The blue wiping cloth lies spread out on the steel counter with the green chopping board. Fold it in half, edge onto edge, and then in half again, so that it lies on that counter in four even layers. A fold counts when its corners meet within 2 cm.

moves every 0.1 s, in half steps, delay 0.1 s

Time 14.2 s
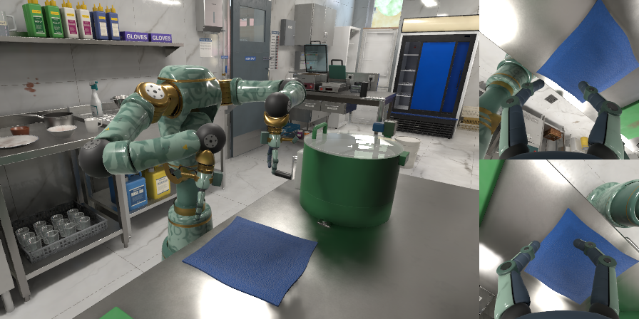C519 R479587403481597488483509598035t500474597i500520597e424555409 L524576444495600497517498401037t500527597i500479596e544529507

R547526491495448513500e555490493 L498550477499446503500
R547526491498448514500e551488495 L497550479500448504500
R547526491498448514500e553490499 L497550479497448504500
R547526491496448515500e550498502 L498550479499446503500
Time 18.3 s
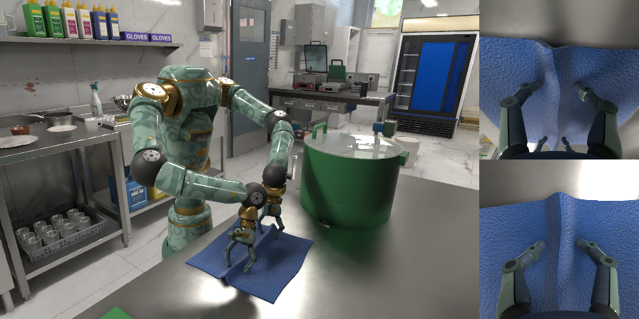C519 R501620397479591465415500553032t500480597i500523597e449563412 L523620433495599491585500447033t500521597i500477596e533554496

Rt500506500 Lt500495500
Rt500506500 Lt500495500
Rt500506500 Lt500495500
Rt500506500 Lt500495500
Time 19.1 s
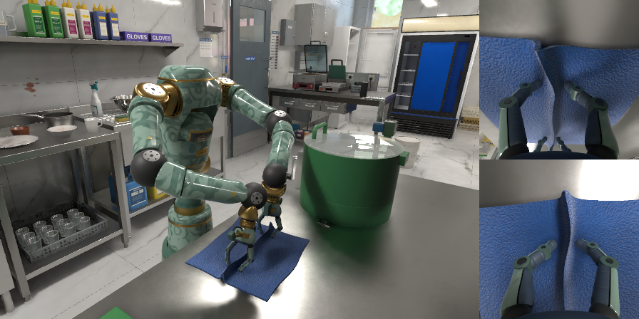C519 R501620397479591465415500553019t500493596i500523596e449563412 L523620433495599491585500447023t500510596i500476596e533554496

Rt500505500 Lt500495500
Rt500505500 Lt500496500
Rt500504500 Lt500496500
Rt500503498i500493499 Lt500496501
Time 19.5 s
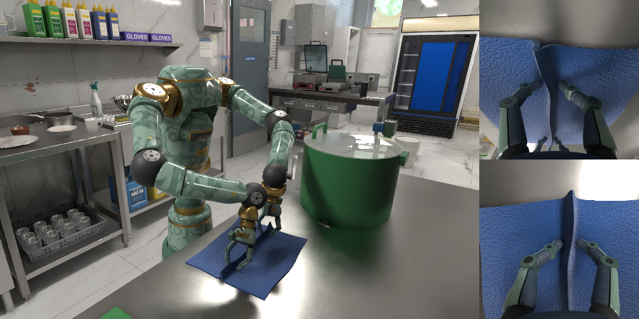C519 R501620397479591465415500553013t500499596i500523596e449563412 L523620433495599491585500447017t500504596i500477596e533554496

Rt500507496i500485497 Lt500496501
Rt500511492i500477493 Lt500496500
Lt500496497i500508499
Rt500511493i500481493 Lt500492494i500517496
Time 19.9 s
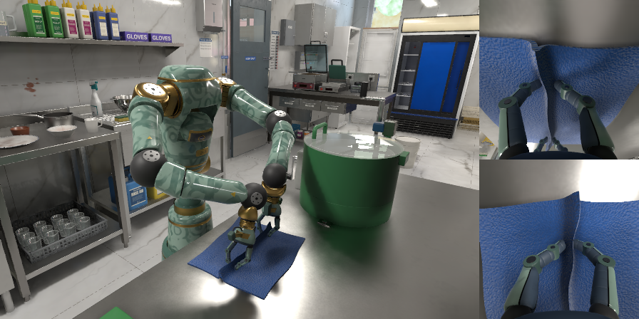C519 R501620397479591465415500553004t500503595i500517596e449563412 L523620433495599491585500447013t500499597i500476596e533554496

Ri500482494 Lt500489492i500523493
Li500520494
hold
hold
R503476501500502500500i500482493 L503476501t500490494i500518494
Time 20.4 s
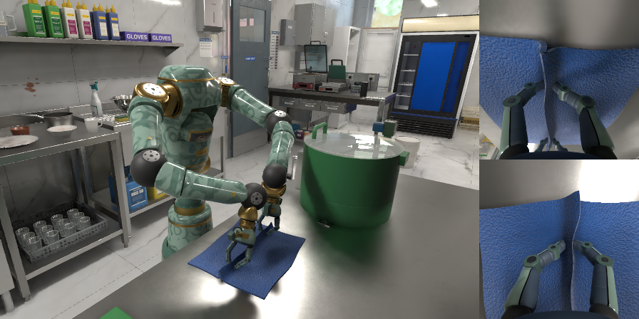C519 R501620397478591465415500553003t500503595i500517596e449563412 L523620433495599491585500447003t500497594i500482595e533554496

R506450499 L506450499500502500500
R507424496498502496500 L508424498
R507404496496502493500 L508406498498500496500
R504396500492502488500 L504398500493500490500t500489493i500518493
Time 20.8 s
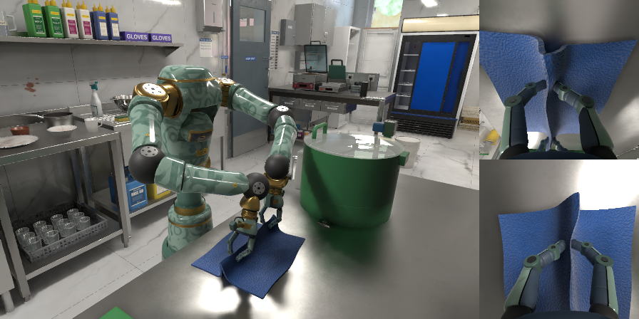C519 R502611397479591466416501554002t500503595i500516596e449559411 L524611432494599491585500447003t500497595i500483596e535549496

R504400505489500483500 L503400505490498485500
R519414511489490481500 L505414520489490483500
R537434520490478485500 L508434534490478485500
R553462525494470492500 L512462543495470489500
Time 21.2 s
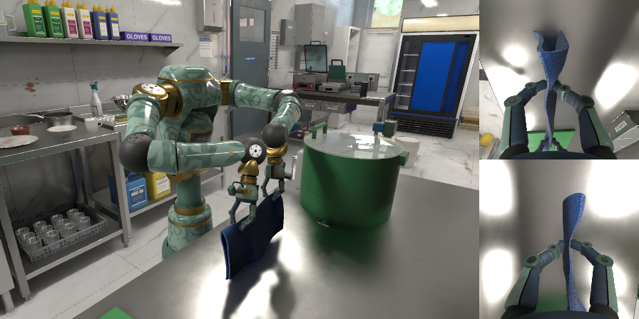C519 R504590397490591459415514552002t500503595i500516596e446551408 L526590433505599485586488450003t500497595i500483596e540536500

R561486528498466496500 L514486547498466496500
R563498529499464498500 L516498546500466500500
R564502531500464500500 L518502545500466500500
R567502532500466500500 L518504542500464500500
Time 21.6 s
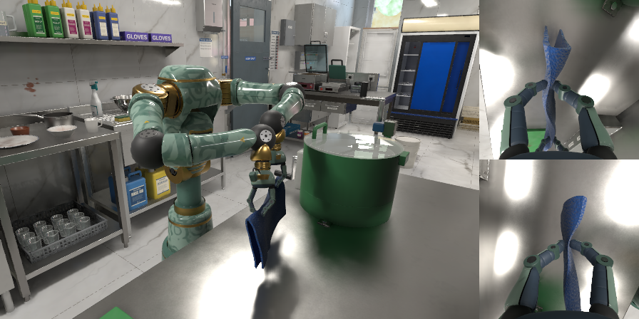C519 R517585402504590456406519529002t500503595i500516595e453550409 L529585442513598485594483472003t500497595i500483596e545532507

R571504532500466500500 L521504539500464500500
R578506531500466500500 L528506535500466500500e511494528
R583508528499468498500 L538508533500470500500e511498526
R579510521499478498500 L549510523500478500500
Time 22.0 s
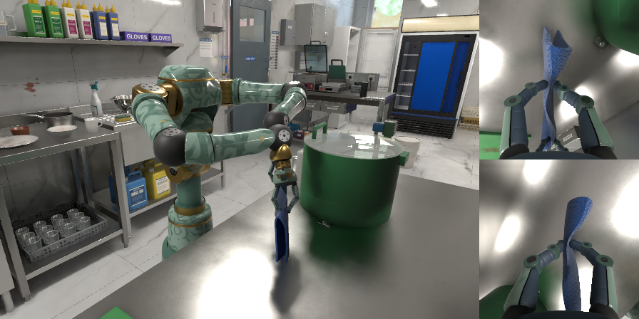C519 R536587409517590460402519501002t500503595i500516595e468550416 L535587451517598489599483500003t500497595i500483596e548531515

R562514512499490498500 L549514514
R511524504499496494500 L507526505500498496500
R457538499502500490500 L457540499501500488500
R428534495503500488500 L428534493502500486500
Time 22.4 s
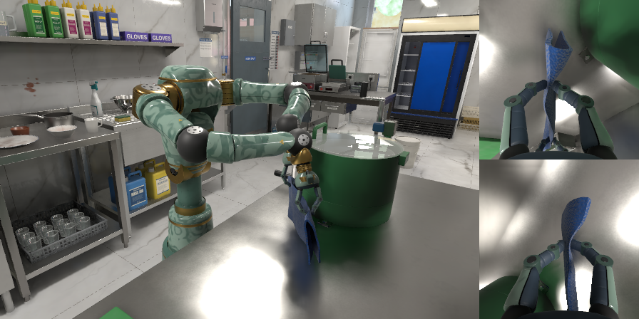C519 R546591411521589461402520493002t500503595i500516595e473551419 L542591454518598491598482507003t500497595i500483596e549534517

R421528494500500487500 L420526492500500487500
R424530495500500487500 L424530495501500488500
R428538495503500488500 L429538497501500488500
R432546498503500488500 L434548497501500488500
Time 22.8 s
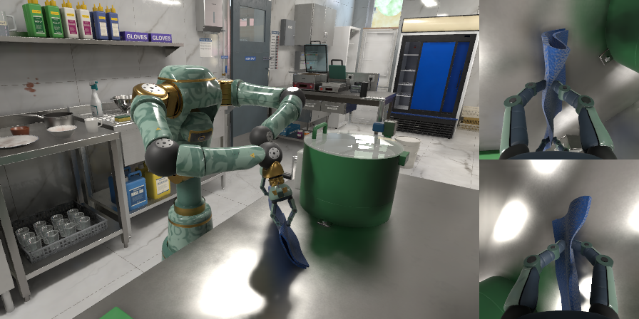C519 R530598410530587461405530494002t500503595i500516595e456556412 L526598452528596492596472507003t500497595i500483595e545537507

R437552498501500488500 L436552496500500487500
R441554498501500488500 L439552499500500487500
R445550498501500488500 L445550498501500488500e457534457
R453538499500500487500 L454540498501500488500e456526461
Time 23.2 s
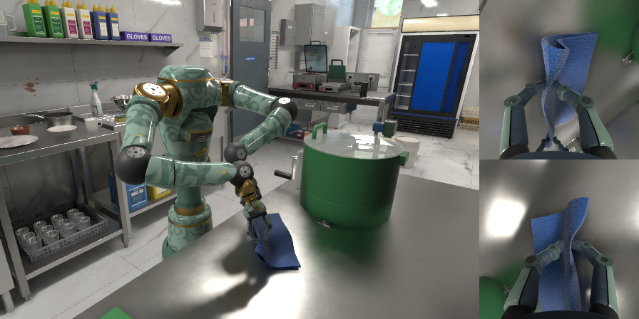C519 R516609409538585463408539494002t500503595i500516595e440560410 L513609451537592492593463507003t500497595i500483595e536545496

R462528501501500488500 L462528501501500488500
R479514502501500493500 L479514502
L495504503499500498500
L502498504499500498500
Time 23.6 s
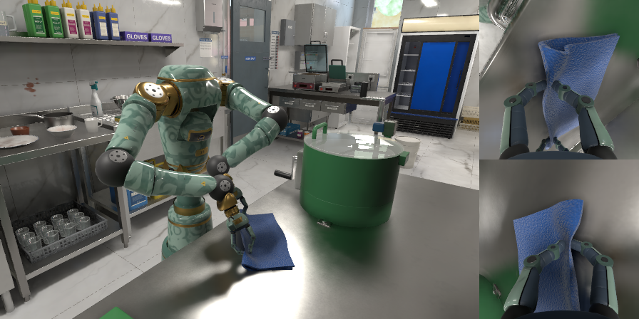C519 R508616408545582464411546495002t500503595i500516595e431562410 L505616450544590493590457507003t500497595i500483595e529550490

hold
R499498503 L499498503
hold
hold
hold
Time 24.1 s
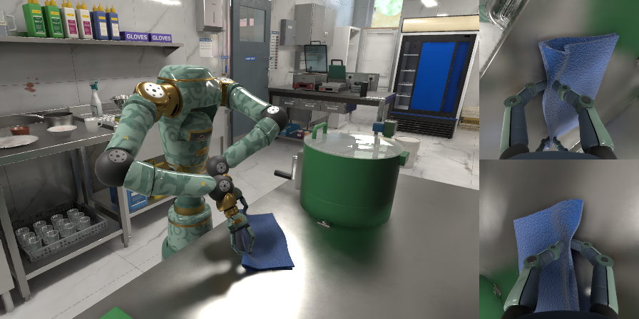C519 R509616408545582463411546495002t500503595i500516595e431562410 L505616450545589493589456507003t500497595i500483595e529550490

R500498504
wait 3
R499496503t500508495i500485495 L499498503t500493495i500516495
Rt500492501i500496500 L499496503t500509501i500504499
R497494504t500473502i500510501 L497496504t500527502i500491501
R496492502t500469501i500515501 L497494504t500532501i500485501
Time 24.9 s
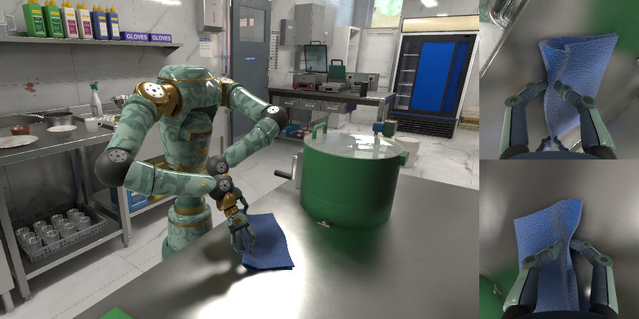C519 R508615408545582464411546495010t500494596i500515596e431561410 L505615450545589493589456507011t500506596i500484595e529550490

R492478502t500473500i500516501 L492478502t500527500
R490460503499502503500t500487499 L489460501500500504500t500513499
R493436504501504515500i500504500 L496436500500504518500
R499422507503508525500 L506422499501510529500
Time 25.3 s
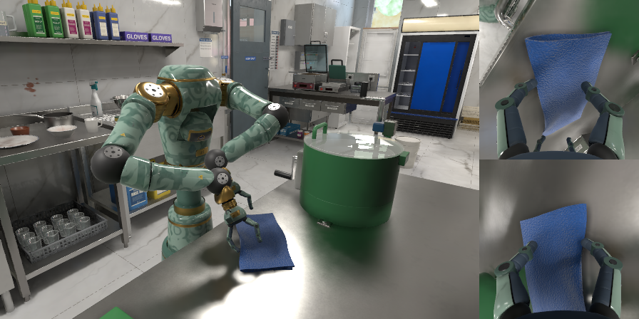C519 R507610408542583463410544496050t500469597i500530597e429559409 L503610450542591493591459506050t500531596i500470597e529547490

R504438518516520519500 L519440493502528528500
R502466523527536505500 L526468485506544522500
R501486524530544494500 L528484480508552516500
R499492525532544489500 L525492479508554512500
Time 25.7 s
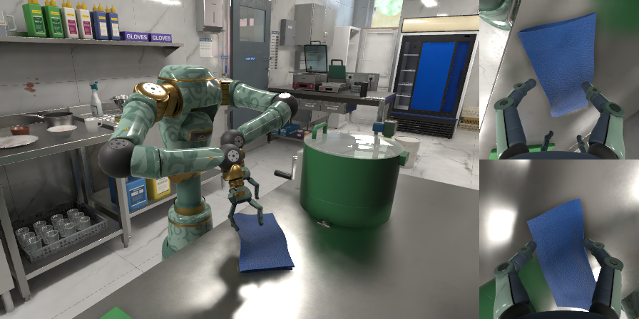C519 R507599411528591469408534519051t500469596i500531597e434555408 L508599447522597489596477483051t500531596i500469596e537540497

R497496526532544489500 L525496479508554507500
R497498526531544487500 L525498479508554507500
R497498526531544487500 L525498479506554508500
R497500526531544487500 L526500481505554506500
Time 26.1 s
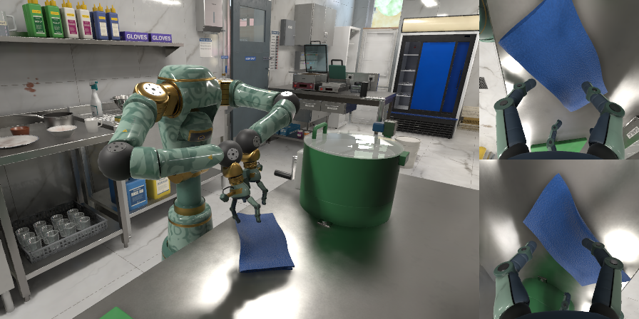C519 R507598417528594482424533555051t500469596i500531597e434557408 L513598441510599489582485445051t500531596i500469596e539539499

R497500526531544485500 L526500481507552505500
R496500524531544485500 L525500479507552505500
R496502524531544485500e485504501 L525500479507554505500
R497502526531544485500 L524500481507554505500
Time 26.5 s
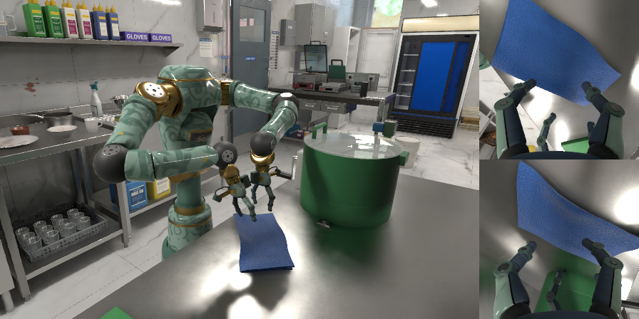C519 R506599422536593496454522586051t500469596i500531597e430559409 L519599436501600492551493414051t500531596i500469596e538541498

R497500526531546485500 L524500481505554506500
R497500526531544485500 L523500480505552506500
R497500521525536488500 L519500484504544505500
R497500517518526491500 L513500489504534503500
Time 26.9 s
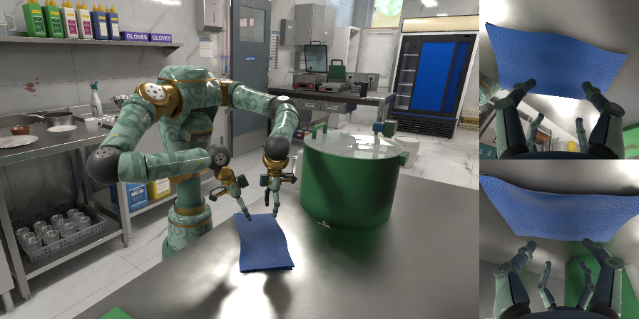C519 R506599427544590502482506598051t500469596i500531597e427560410 L524599431494600497520498402051t500531596i500469596e536542495

R498500510511514495500 L507500496503518501500
R498498505 L503498501501506502500
R500498504500500500500
hold
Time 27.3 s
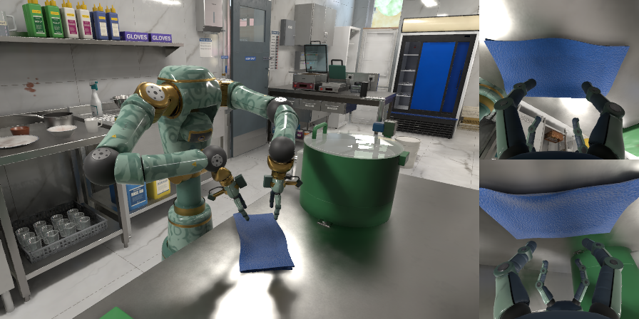C519 R506600428547588504492500600051t500469596i500531597e425561410 L525599430493600499508500400051t500531596i500469596e533543492

R499504503 L500504504
R501526502 L502528504
R503554501 L504554503499498498500
R504574503500498500500 L502572504
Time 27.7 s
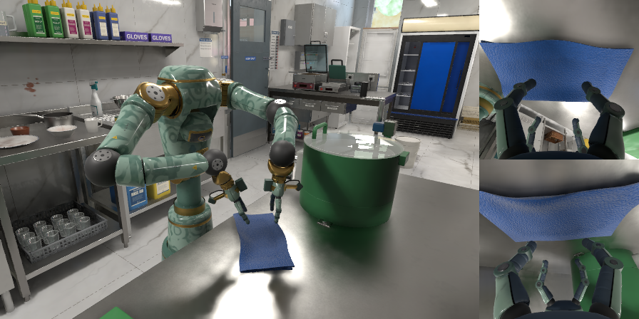C519 R506604428547588504491500600051t500469596i500531597e425562411 L526604430493600499509500400051t500531596i500469596e533545492

R504578503 L502578504500498500500
R501560502 L502560504
R499536503 L500536504
R499516503 L497516504
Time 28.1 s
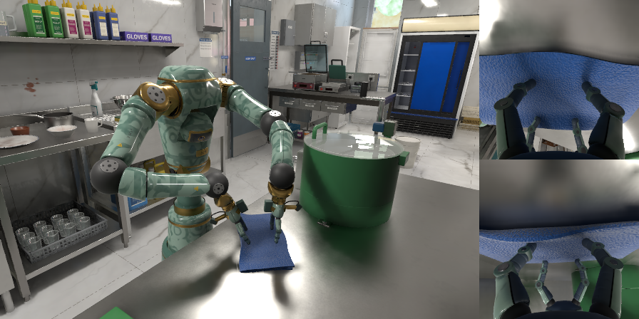C519 R507619428547588505491500600051t500469596i500531597e426569414 L526619430493600499510500400051t500531596i500469596e528554490

R499504503
R499502503
Li500500501
Rt500506500i500495500 Lt500494500i500506501
L500502504
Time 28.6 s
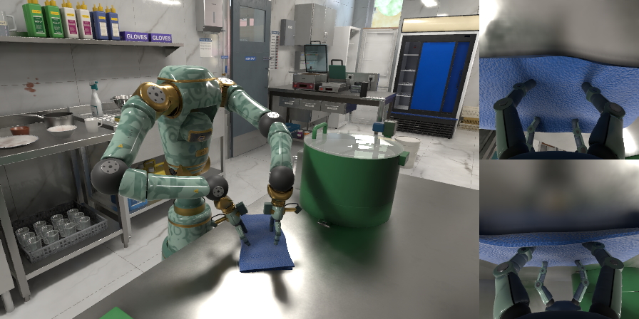C519 R507619428547588505490500600051t500469596i500531597e426569414 L526619430493600499510500400051t500531596i500469596e527555490

Lt500495500
Rt500505500i500495500 Lt500495500i500505500
Rt500505500i500495500 Lt500495500i500505500
Ri500495500 Li500505500
Rt500505500i500495500 Lt500495500i500500501
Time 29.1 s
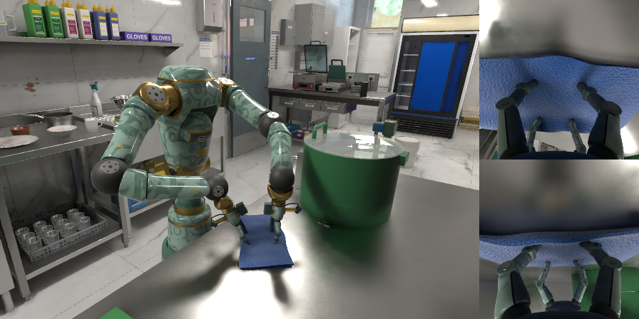C519 R507619428547588505490500600041t500475596i500527596e426569414 L526619430493600499510500400042t500525596i500472596e527555490

Rt500505500 Lt500495500
Ri500495500
Rt500505500i500500501 Lt500495500
Rt500505500 L498502505t500495500
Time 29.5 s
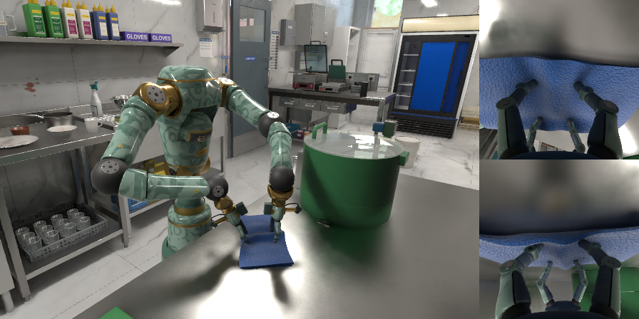C519 R507619428547588505491500600038t500477596i500526596e426569414 L526619430493600499510500400039t500521596i500471597e527555490

Rt500505500
Rt500505500 Lt500495500
Rt500505500 Lt500495500
Rt500506500
Rt500506500 Lt500495500
Rt500506500 Lt500495500
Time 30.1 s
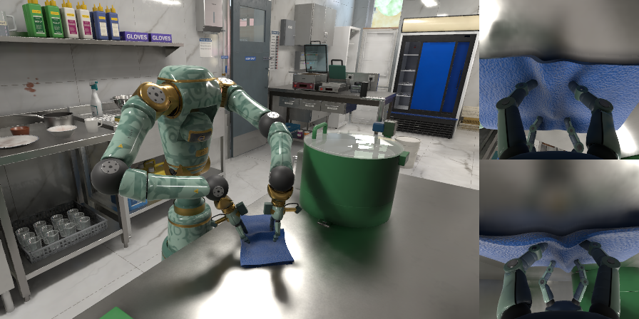C519 R507619428547588505491500600034t500482597i500527597e426569414 L526619430493600499510500400033t500515596i500471597e527555490

Rt500506500 Lt500495500
Rt500507500 Lt500495500
Rt500507499i500500499 Lt500495500
Rt500507499 Lt500495500
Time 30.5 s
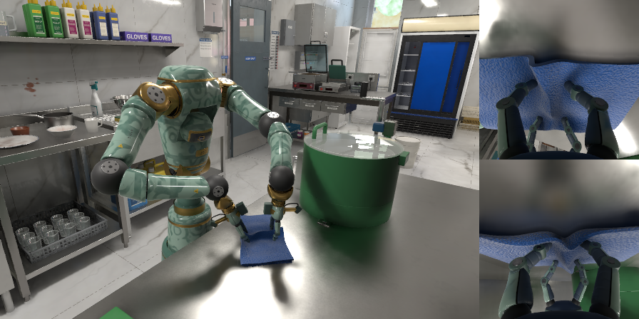C519 R507619428547588505491500600029t500487597i500527597e426569414 L526619430493600499510500400029t500510596i500471597e527555490

Rt500507499 Lt500495500
Lt500495500
Rt500505500 Lt500495500
Rt500505500 Lt500495500i500500499
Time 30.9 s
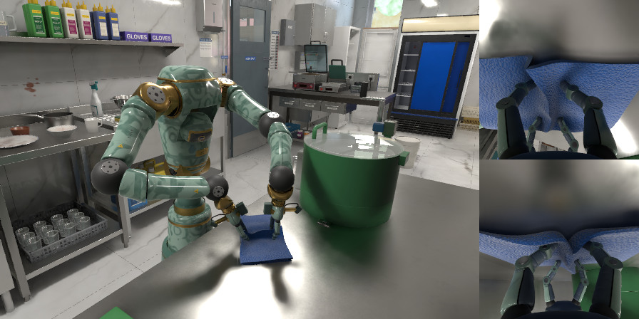C519 R507619428547588505491500600023t500494597i500528596e426569414 L526619430493600499510500400024t500505597i500471597e527555490

Rt500505500i500499501 Lt500495500
Rt500506500 Lt500495500
Rt500503498i500495500 Lt500495497i500510500
Rt500507495i500486498 Lt500491494i500519498
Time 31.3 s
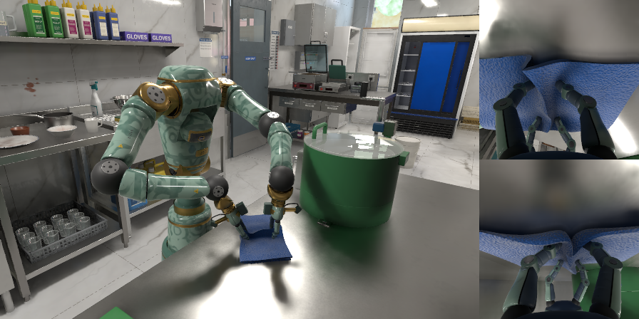C519 R507619428547588505491500600018t500499597i500528597e426569414 L526619430493600499510500400019t500500597i500470596e527555490

Rt500511492i500477495 Lt500488491i500526495
Rt500512492i500476494 Lt500489493
Rt500510494
hold
Rt500510495 Li500521495
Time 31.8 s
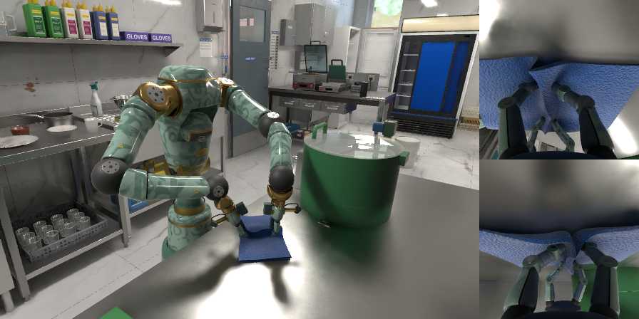C519 R507619428547588505490500600007t500504594i500521596e426569414 L526619430493600499510500400010t500496594i500476596e527555490

Rt500510494 Lt500491494
R498498501496500502500i500481494 L501498502497500499500t500490494
R498480496489500501500i500480494 L501480497490500498500
R499456489482500500500t500510494 L502458490481500498500i500521494
R502432481474500497500 L502432481472500498500t500489494i500521494
R502418477467500496500t500511493i500481494 L502416477467500496500t500489493
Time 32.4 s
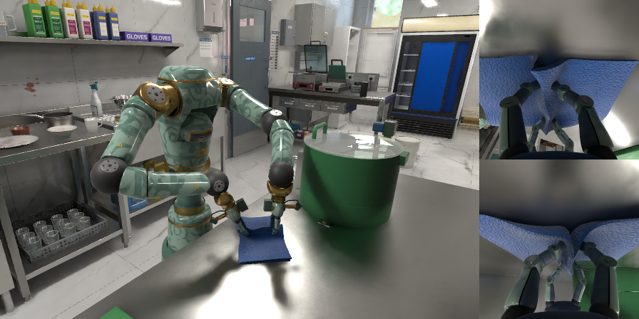C519 R507615426547588499490506599006t500504595i500520596e426567413 L526615428494600493510493401008t500496595i500477596e530552492

R501414470462500496500t500512493 L501414470465500497500i500521494
R503420465462500496500i500481494 L503420465463500498500
R504430458463500498500t500512492 L505430460462500496500t500488492
R504442454463500498500 L505442455462500496500
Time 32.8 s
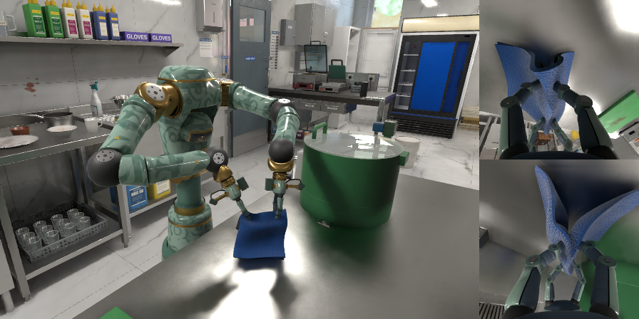C519 R508598419550583476491532594005t500504595i500520596e426561410 L527598421496595468509468406008t500496595i500478596e537544496

R504458449462500496500i500480494 L504458449462500496500i500521493
R504474445462500496500 L504472445462500496500
R504486440462500496500 L505484442462500496500
R505492437462500496500 L507492441462500496500
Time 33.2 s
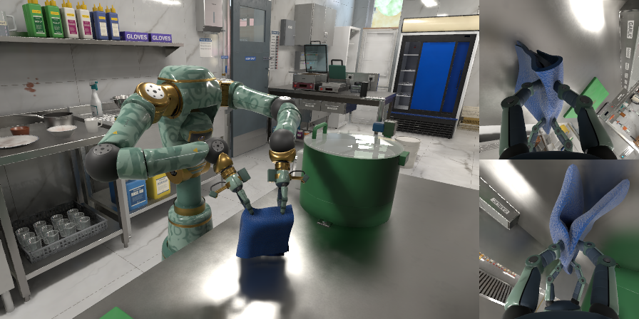C519 R509588405552571452492560580005t500503596i500519596e426558409 L528587407499580440508440420007t500497596i500479596e535544495

R506496439463500498500 L504496440462500496500
R506500439465500497500 L503498438465500497500
R505500446467500496500 L504500445468500498500i500520494
R502502459471500496500 L506502462471500496500
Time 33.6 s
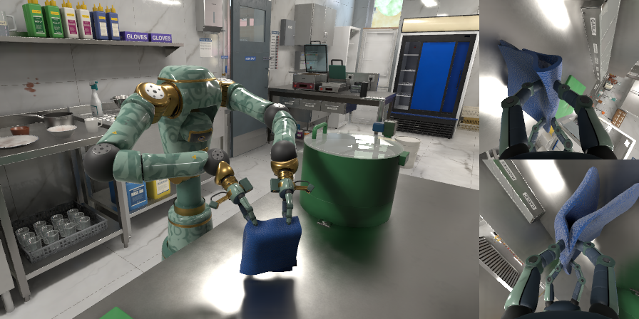C519 R510587393553556437494577564005t500503596i500519596e425558409 L529587394500564423506423437007t500497596i500479596e530549490

R499516498472500498500 L503516501471498496500
R497530535470500499500 L494530538472500498500
R497532557470500497500 L488534562470502499500
R494528570471500496500 L489528572470502497500
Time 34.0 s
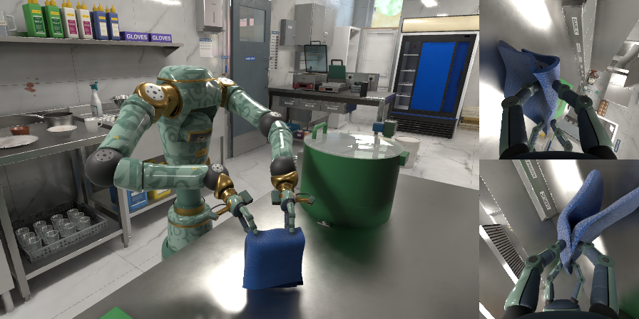C519 R510591390554541426495589545005t500503596i500518596e426562411 L530590392502546411505411454007t500497596i500479596e529556492

R490526576479500497500 L491524578476500496500e495604589
R490532576488502499500 L493530577488498497500e483584579
R492542571 L495542572e482564569
R495550567 L495550567e479552562
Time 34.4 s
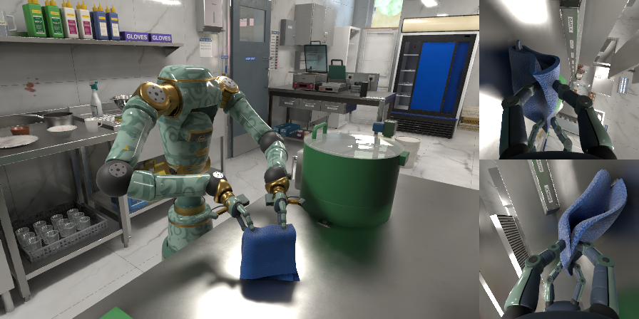C519 R509598407554528421497595531004t500503596i500518596e430574417 L528598409502531405503405469007t500497596i500480596e528581515

R495552563 L493552563e476546556
R493546559 L493548559e476538552
R494538552 L494538552e480528545
R495524540i500481493 L495522540e484518535
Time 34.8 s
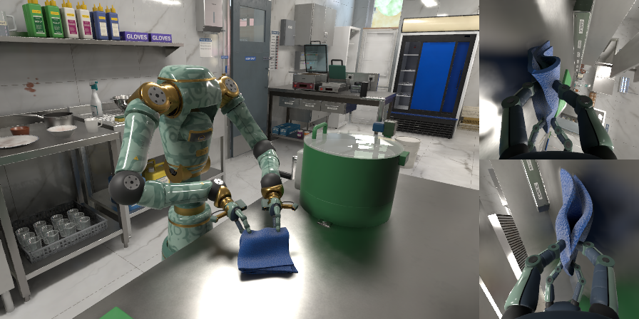C519 R508608419554528421497595531004t500503596i500518596e432580422 L527608420502531405503405469006t500497596i500480596e524588524

R498512528 L496512529e489512523
Le495506509
R497500504
hold
